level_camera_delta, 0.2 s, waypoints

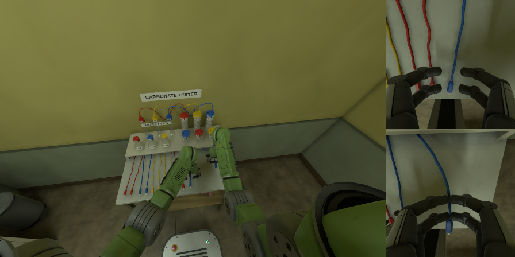R 140 752 426, 0 100 0, 99 0 14, 0, tips 18 -10 132, 18 5 132, -18 6 132, -18 -10 132. L -22 799 343, 0 100 0, 99 0 10, 31, tips 18 24 130, 18 -23 130, -18 -24 130, -18 23 130. Base. Camera 831, 0 73 69, 100 0 0

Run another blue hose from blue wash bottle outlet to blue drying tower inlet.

R500500500t500507495i500488493m500489493r500512493 L505518499500512499493t500498500i500505500m500504500r500495500 B500500500
